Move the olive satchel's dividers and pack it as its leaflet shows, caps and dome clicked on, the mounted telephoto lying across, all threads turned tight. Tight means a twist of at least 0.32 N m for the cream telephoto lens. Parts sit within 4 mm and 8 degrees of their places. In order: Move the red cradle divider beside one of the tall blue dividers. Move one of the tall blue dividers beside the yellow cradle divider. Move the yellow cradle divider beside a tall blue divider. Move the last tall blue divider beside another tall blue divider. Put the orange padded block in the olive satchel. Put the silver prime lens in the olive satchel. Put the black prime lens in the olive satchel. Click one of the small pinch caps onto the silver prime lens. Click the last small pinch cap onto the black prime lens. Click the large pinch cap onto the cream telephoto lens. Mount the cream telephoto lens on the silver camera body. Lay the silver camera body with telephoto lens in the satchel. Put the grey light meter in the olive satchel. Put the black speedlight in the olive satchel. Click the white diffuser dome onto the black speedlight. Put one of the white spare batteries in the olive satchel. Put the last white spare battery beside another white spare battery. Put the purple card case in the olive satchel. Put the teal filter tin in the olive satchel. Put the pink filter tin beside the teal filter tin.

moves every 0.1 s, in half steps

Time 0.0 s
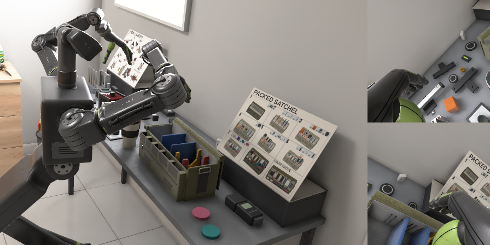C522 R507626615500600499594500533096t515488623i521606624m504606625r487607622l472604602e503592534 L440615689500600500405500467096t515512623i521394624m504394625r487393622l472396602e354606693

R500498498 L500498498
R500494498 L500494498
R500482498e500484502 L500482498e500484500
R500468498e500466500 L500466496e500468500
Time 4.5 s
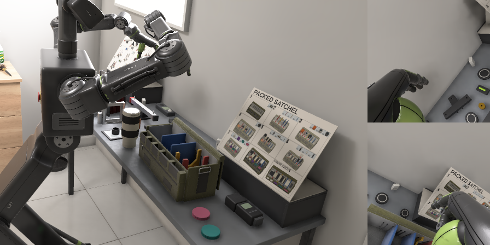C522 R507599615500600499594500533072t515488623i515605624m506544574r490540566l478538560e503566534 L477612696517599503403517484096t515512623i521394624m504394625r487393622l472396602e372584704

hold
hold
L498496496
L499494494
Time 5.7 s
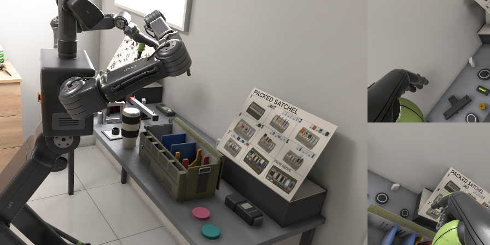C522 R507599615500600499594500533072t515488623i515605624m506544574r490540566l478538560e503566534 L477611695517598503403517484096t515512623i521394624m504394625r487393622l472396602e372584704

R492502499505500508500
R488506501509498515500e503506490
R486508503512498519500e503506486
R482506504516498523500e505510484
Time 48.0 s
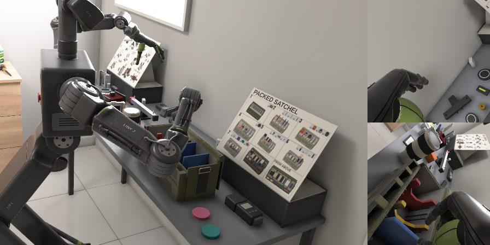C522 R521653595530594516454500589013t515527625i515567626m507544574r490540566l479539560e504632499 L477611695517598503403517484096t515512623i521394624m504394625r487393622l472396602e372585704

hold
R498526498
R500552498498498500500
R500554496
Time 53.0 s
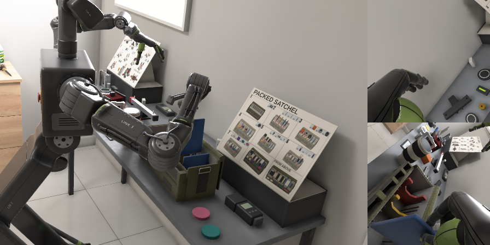C522 R525638585530594516454500589000t514537624i516555625m507545563r489543556l478542551e504624495 L477611695517598503403517484096t515512623i521394624m504394625r487393622l472396602e372585704

R500504504502506502500t505524490
R500502504502506502500
hold
hold
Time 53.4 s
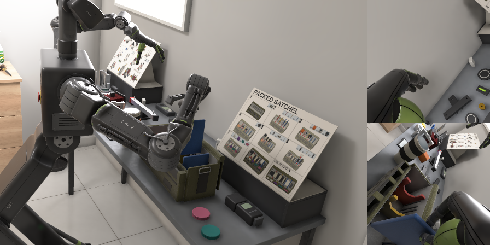C522 R526638586529594516457498590000t515536624i516555625m507545563r489543556l478542551e504625495 L477611695517598503403517484096t515512623i521394624m504394625r487393622l472396602e372584704

hold
R500500496502498500500
R503500494504496500500
R503506494
R500512496
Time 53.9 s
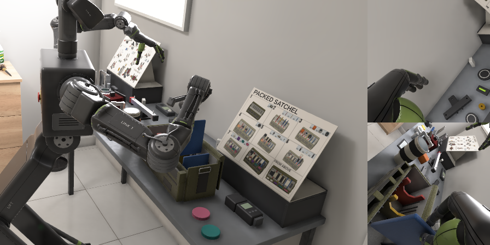C522 R526639586529594518456497589000t515536624i516555625m507545563r489543556l478542551e503626494 L477611695517598503403517484096t515512623i521394624m504394625r487393622l472396602e372584704

R498514498
R498512498
R498508498
hold
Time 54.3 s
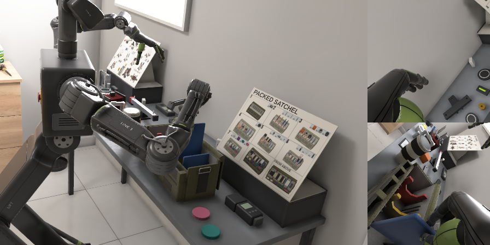C522 R526642586529594518456497590000t515536624i516555625m507545563r489543556l478542551e503627494 L477611695517598503403517484096t515512623i521394624m504394625r487393622l472396602e372584704

hold
hold
R498522498
R498548496
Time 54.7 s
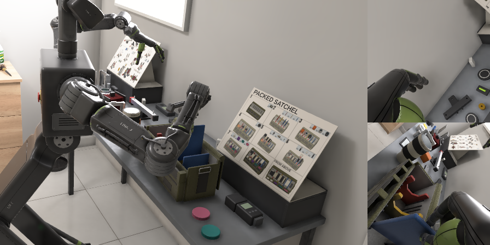C522 R526646586529594518456497590000t515536624i516555625m507545562r489543556l478542551e502628493 L477611695517598503403517484096t515512623i521394624m504394625r487393622l472396602e372584704

R498568496
R500576496502500500500e481526484
R500576496
R498566496502500500500
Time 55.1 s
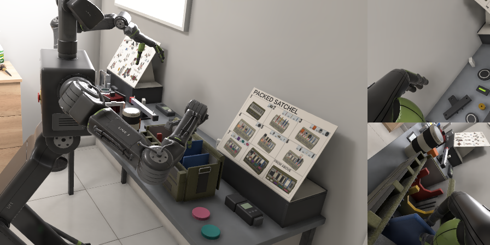C522 R526662585528594518456496589000t515536624i516555625m507545562r489543556l478542551e498634490 L477611695517598503403517484096t515512623i521394624m504394625r487393622l472396602e372585704

R498548498
R498530498
R498514498
hold
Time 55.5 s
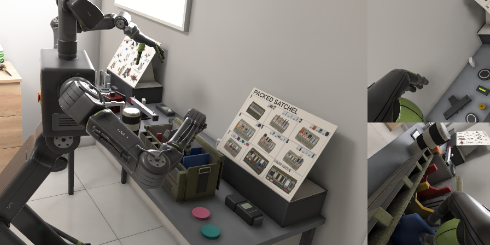C522 R526668585528594519456496589000t515536624i516555625m507545563r489543556l478542551e496637490 L477611695517598503403517484096t515512623i521394624m504394625r487393622l472396602e372584704

hold
Rt504519493i504481492
Rt501506498i501493498
Rt500499500i500501500
Rt500497500i500503500
Rt500495500i499505500
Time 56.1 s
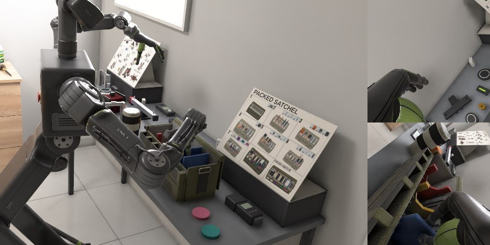C522 R526668585528594519456496589002t514534624i516558626m507545562r489543556l478542551e496637490 L477611695517598503403517484096t515512623i521394624m504394625r487393622l472396602e372584704

Rt501491500i499511499m500499505r500500503l501499504
Rt501493500i499509499m500499504r500499504l500499503
Rt501497500i500505500m500499508r501498507l501498506
Rm500500504r500499504l500499503
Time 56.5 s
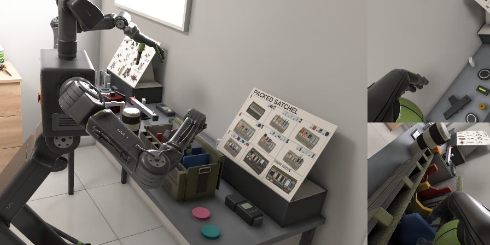C522 R526668585528594519456496589013t515527624i515567625m507544569r490541561l478540556e496637489 L477611695517598503403517484096t515512623i521394624m504394625r487393622l472396602e372584704

R500488498m499501504r500501504l500500503
R500478498m499500502r500500502l500500502
R498470500m500500502r500500502
R498468500m500500502
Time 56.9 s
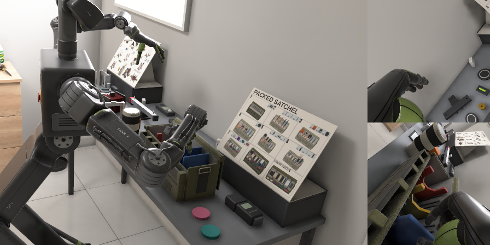C522 R526663585528594519456496589012t515527624i515567626m506544572r490541564l478540558e497636490 L477611695517598503403517484096t515512623i521394624m504394625r487393622l472396602e372584704

R498478498m500500502r500500501l501500501
Rm500500502r500499501
hold
Rr500499501l500499501
R500494498t500493501i500506500
R504478496500502502500t500482501i500518500
